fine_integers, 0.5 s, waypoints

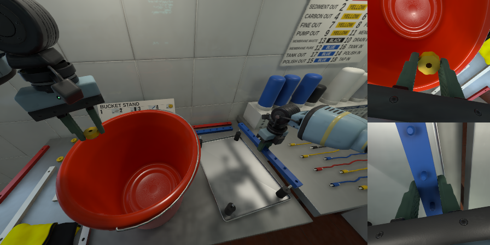R 564 -394 128, 0 0 -100, 25 -97 0, 28. L 394 229 406, 0 0 -100, -60 80 0, 31. Base. Head 0 40. Camera 177 0 617, 77 0 -64, 0 -100 0
56448,-39446,12796,-31151,-3998,31,2762,39428,22909,40627,-9876,29791,-18,3077,0,0,0,14,6967

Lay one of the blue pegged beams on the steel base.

56385,-39334,10483,-31157,-3861,167,1933,39428,22921,40618,-9878,29786,-26,2105,-2,16,1,18,6969
